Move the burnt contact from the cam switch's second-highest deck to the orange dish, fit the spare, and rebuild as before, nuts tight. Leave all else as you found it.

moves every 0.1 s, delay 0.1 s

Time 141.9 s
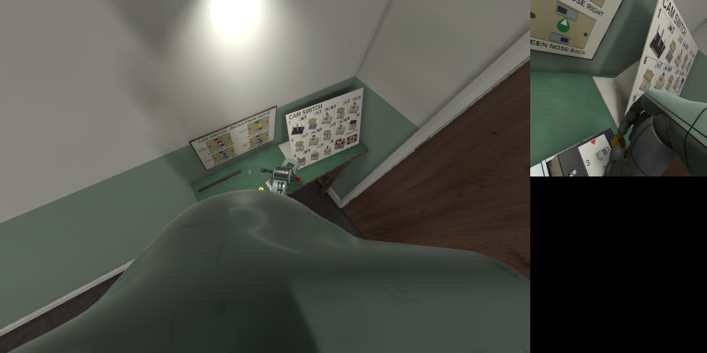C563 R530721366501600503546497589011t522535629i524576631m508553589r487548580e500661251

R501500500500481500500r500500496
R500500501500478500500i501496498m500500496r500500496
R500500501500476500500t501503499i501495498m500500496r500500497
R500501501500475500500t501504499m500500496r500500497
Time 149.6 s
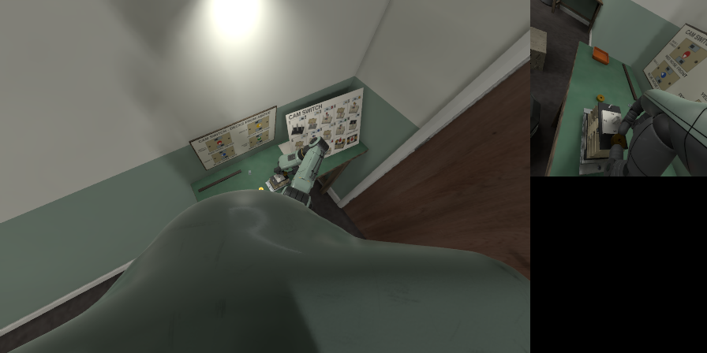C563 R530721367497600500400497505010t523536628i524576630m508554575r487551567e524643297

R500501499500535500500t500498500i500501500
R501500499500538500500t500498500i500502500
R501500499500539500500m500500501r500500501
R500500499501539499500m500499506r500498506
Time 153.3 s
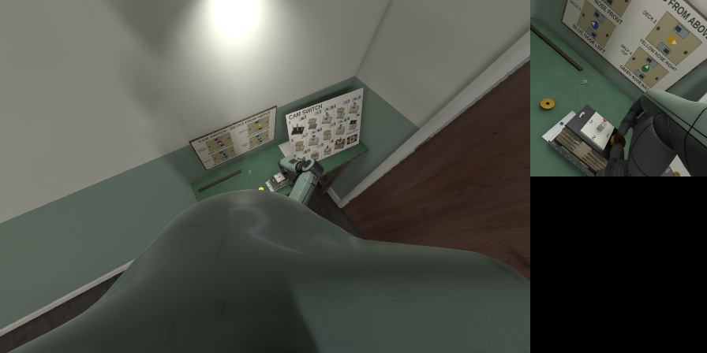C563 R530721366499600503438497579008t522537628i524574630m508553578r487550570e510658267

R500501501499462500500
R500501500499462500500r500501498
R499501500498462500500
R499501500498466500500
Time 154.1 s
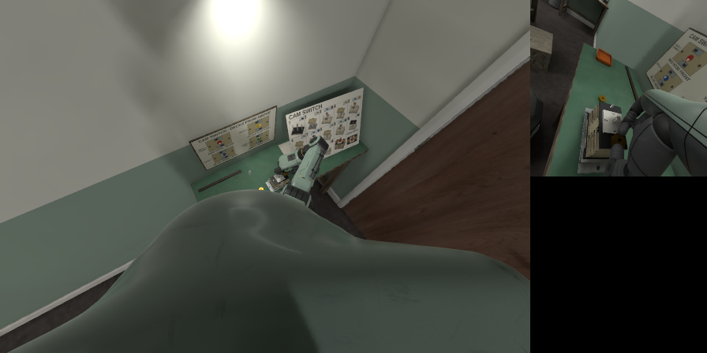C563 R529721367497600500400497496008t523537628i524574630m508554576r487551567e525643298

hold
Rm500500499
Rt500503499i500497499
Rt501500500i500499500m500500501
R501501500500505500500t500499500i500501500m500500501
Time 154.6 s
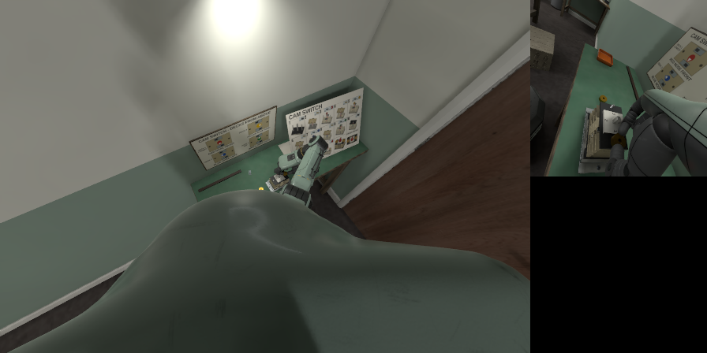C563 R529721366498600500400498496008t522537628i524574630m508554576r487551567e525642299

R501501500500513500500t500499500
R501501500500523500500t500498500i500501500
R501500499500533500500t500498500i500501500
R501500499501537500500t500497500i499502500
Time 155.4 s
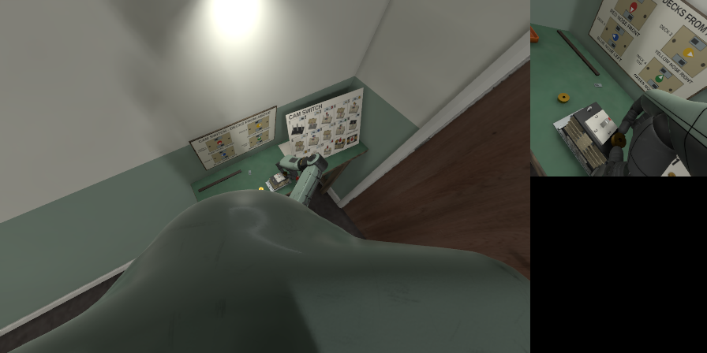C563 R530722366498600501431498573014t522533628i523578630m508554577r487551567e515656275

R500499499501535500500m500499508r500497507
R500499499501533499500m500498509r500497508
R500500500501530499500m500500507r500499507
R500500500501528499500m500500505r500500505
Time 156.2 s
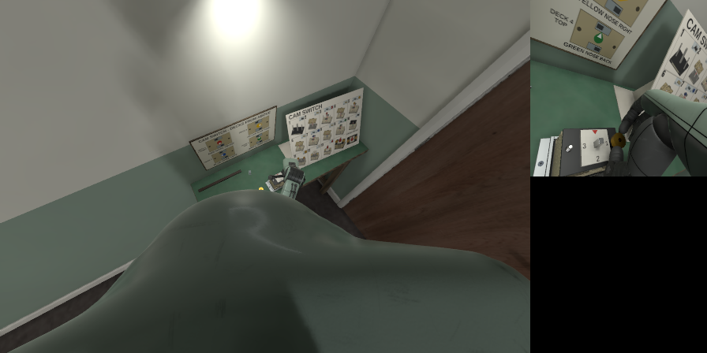C563 R530721366500600502518498598013t522533628i523579630m508552589r487548579e501661253

R500500500501524499500
R499500500500520499500
hold
R500499500500502500500
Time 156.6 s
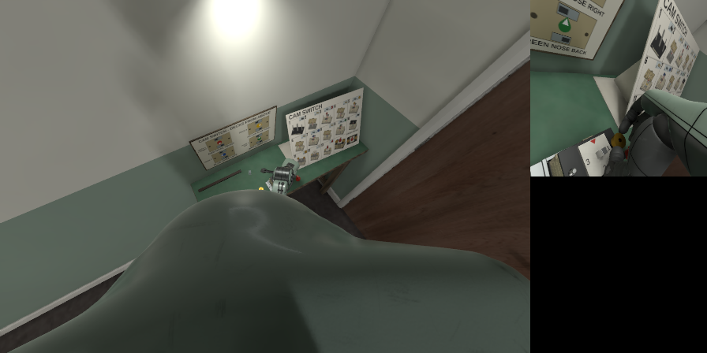C563 R530721366501600503547497588013t522533628i523579630m508552589r487548579e500661251

hold
R500500500
Rt500503500i500498500
Rt500505500i500495500
hold
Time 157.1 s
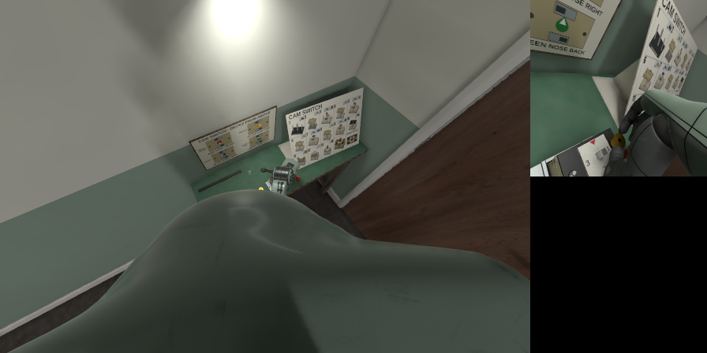C563 R530721366501600503548497588012t522534628i523579630m508552589r487548579e500661252

R500500500500499500500t500498500i501495500
R500501500500496500500t500500499i500499499
R500501500500489500500t501503498i501497498m500500497r500501497
R500500500500482500500t501507498i501495497m500500496r500500496
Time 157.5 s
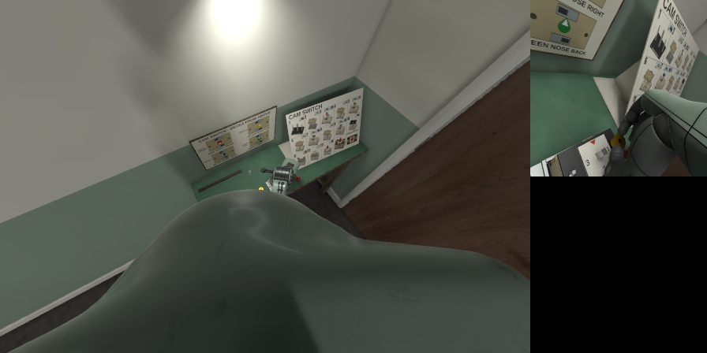C563 R530721366501600503545497589010t522534629i524575631m508552589r487548579e500661251

R500500500500478500500t500505499
R501500500500477500500m500500496r500500497
R501500501500477500500t500504498m500500496r500500497
R500500501500475500500t500505498i501494498m500500496r500500497
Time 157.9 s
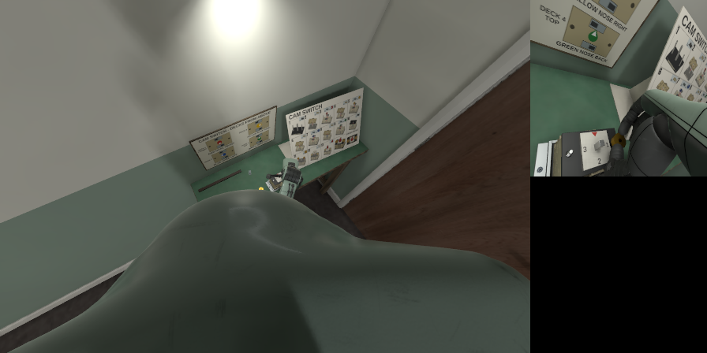C563 R530721366500600503515497599008t523537628i524575630m508552584r487548575e501661253

R500500500500474500500i501494498m500500496r500501497
R500501500500473500500t500505499m500500496r500501497
R500501501499470500500m500500496r500501497
R500501501499468500500m500501497r500501497
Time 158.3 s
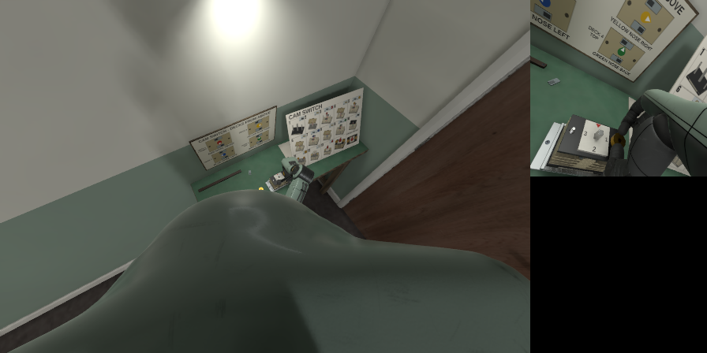C563 R530721366500600503476497597007t523537628i524575630m508552579r487549571e505660259

R500501501500465500500
R500501500499463500500
R499501500499463500500m500501500r500502499
R499501500499462500500
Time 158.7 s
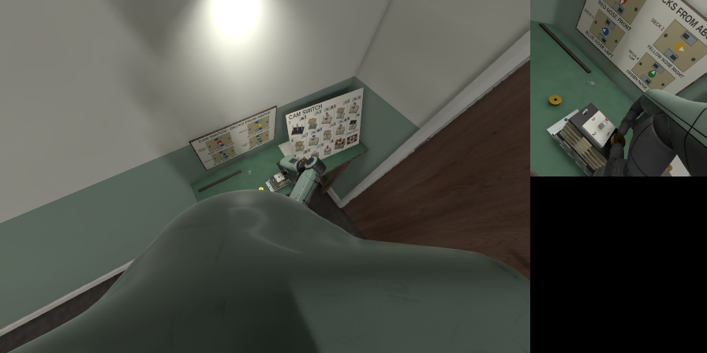C563 R530721367499600503429497571007t523538628i524575630m508553576r487550568e514656273

R499501500499461500500
R499501500499463500500
R499501500499468500500
R500501500499475500500
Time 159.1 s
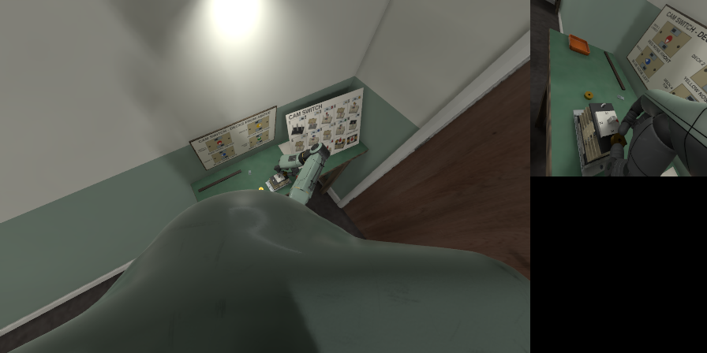C563 R530721367498600501402497520008t523538628i524575630m508554576r487552567e522648291

R500501500499486500500
hold
hold
hold
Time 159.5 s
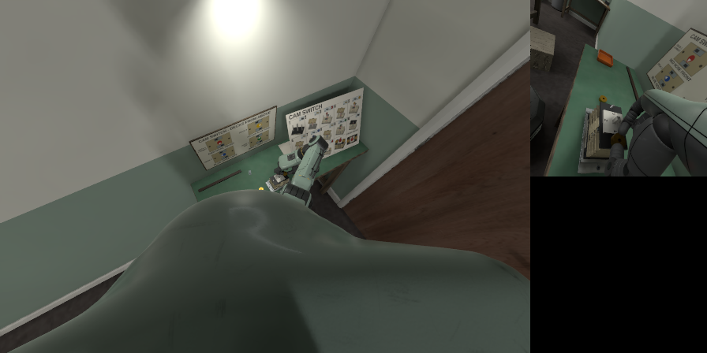C563 R530721367497600500400497496008t523538628i524575630m508554576r487552567e525642299

R500501500500502500500t500501499i501498499
R501501500500509500500t500499500i500501500
R501501500500518500500
R501501500501528499500t500499500
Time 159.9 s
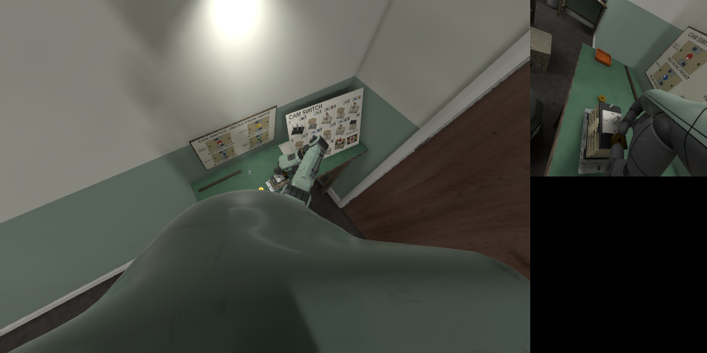C563 R530721366497600500400497501009t523537628i524575630m508554576r487552567e525643297

R501501499501535499500t500498500i499501500
R501500499500538500500t500497500i499502500
R501500500501540500500i500502500
R501500500501540500500t500499500
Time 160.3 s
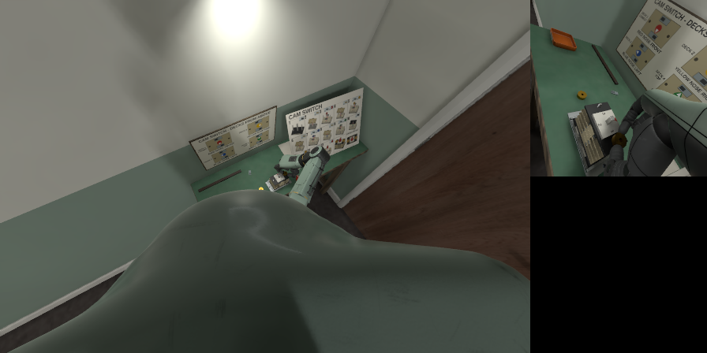C563 R530721366498600500412498547012t523535628i523578631m508554576r487552567e519652282

R501499499501539500500i500501500m500499503r500499503
R500499500501537500500t500500501m500498508r500499506
R500499500502535500500m500498509r500499506
R500499500502533499500m500500507r500499506
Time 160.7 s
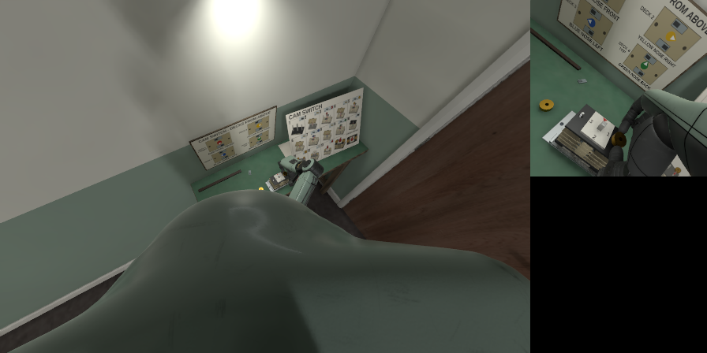C563 R530722366498600501453498588013t523534628i523579631m508553580r487551570e509659266

R500498500501530499500m499501505r500498505
R500498500501528500500m499501504r500498505
R500498500502527500500m500500503
R500498500501525499500
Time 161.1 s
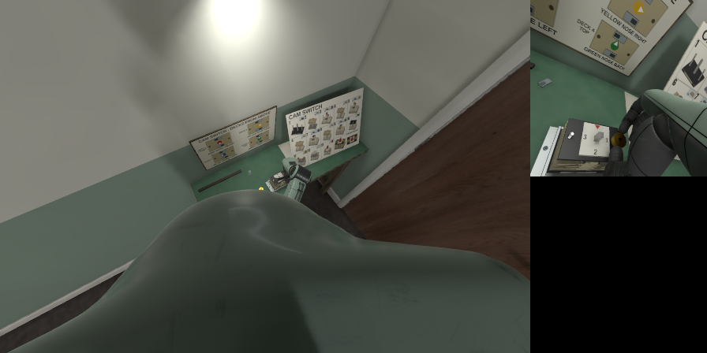C563 R531722366499600501497499600013t523534629i523579631m508553588r487549578e503661256

R500498500501524499500r500500501
R499499500501524499500
R499499500501523500500
R500499500501516500500
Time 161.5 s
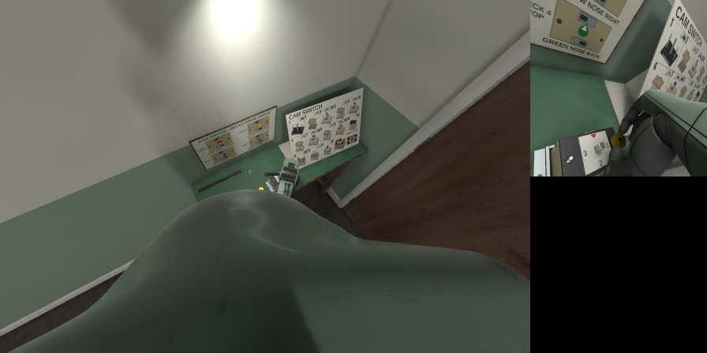C563 R531722366501600502534498594013t523534629i523579631m508552590r487549580e500661252

R500499500500507499500
hold
hold
R500500500500499500500i500499500
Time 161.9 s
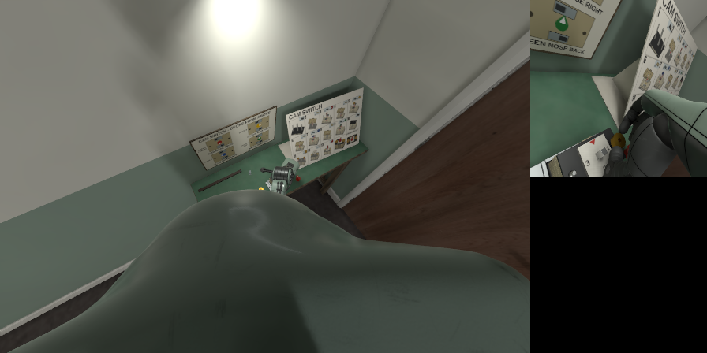C563 R531721365502600502548497588013t523534629i523579631m508552590r487549580e500661252

Rt499504500i500496500
R500500500500499500500t499505500i500495500
R500500500500498500500t500502500i501495500
R500500500500491500500t500499499i500499499
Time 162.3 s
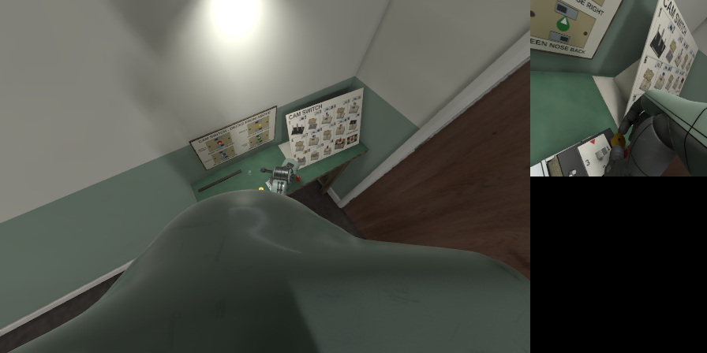C563 R531721365502600502547497588010t522536629i523577631m508552590r487549580e500661252

R500500501500484500500t501502498i501497498m500500498r500500498
R500500501500480500500t500505498i501495497m500499496r500500496
R500500500500477501500t500506498i501494498
R500500500500476501500t500506498i501494498m500500496r500500496
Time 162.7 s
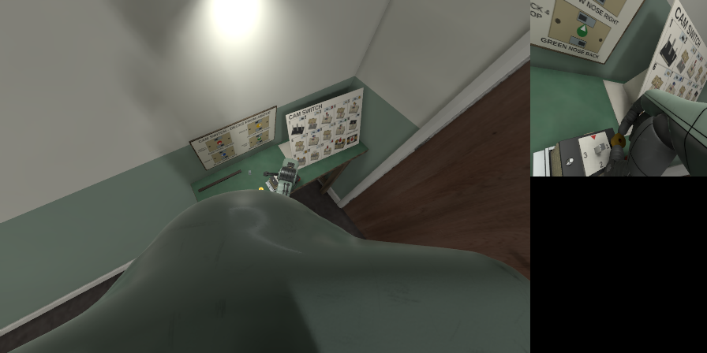C563 R530721366501600502527497596009t523536628i524575630m508552588r487549578e500661252

R500500501500475500500m500500496r500500497
R500500501500475500500i501494498m500500496r500500497
R500501500500474500500m500500496r500501497
R500501500500471500500t500505498i501493497m500500496r500501497
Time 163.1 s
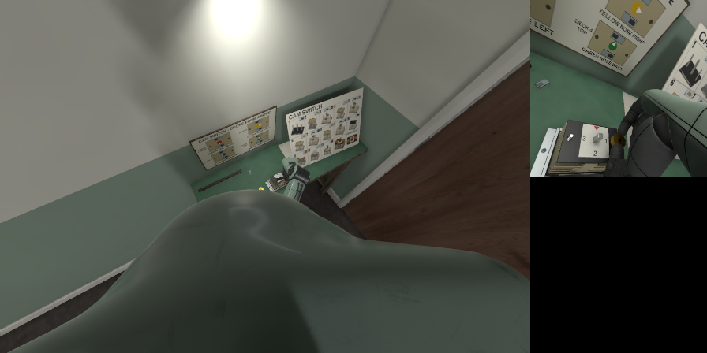C563 R530721366500600503489497599007t523537628i524575630m508552582r487549573e503661257

R500501501499468500500m500500496r500501497
R500501501499466500500
R500501500499464500500m500501498r500501497
R500501500499463500500
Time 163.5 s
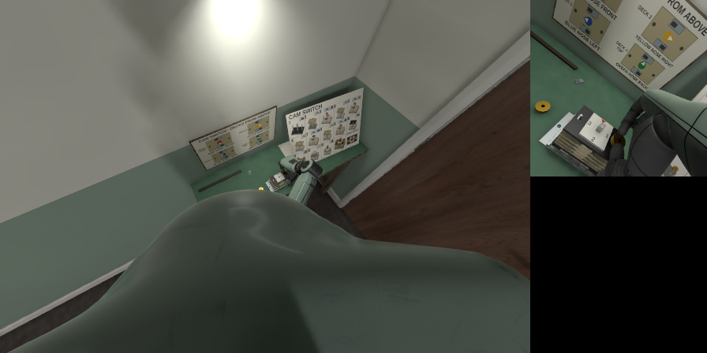C563 R530721367499600503444497583007t523537628i524574630m508552578r487550570e511658268

R499501500499462500500
R499501500499462500500m500501499r500501499
R500501500499462500500
R500501500499466500500
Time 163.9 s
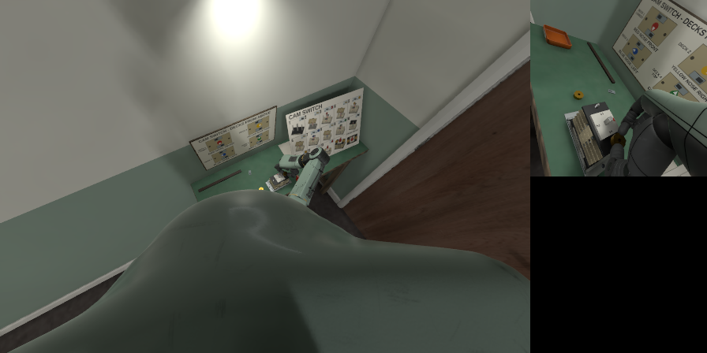C563 R530721367498600502408498538008t523537628i524574630m508553576r487551567e520651285

R500501500499472500500
R500500500499482500500
hold
R500498500
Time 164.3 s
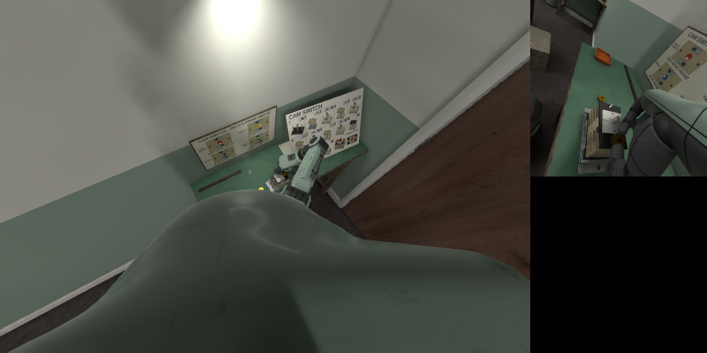C563 R529721366497600500400497497008t523537628i524574630m508554576r487552567e525642298

R500497499
hold
R501499500500499500500
hold
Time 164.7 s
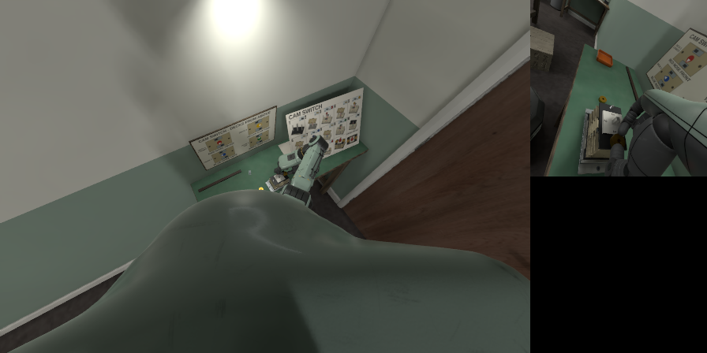C563 R529721366497600500400497496008t523537628i524574630m508554576r487552567e525643298

R500499500
Rt500506499
R500499500500501500500t500503500i500497499
R500500500t500500499i500501500
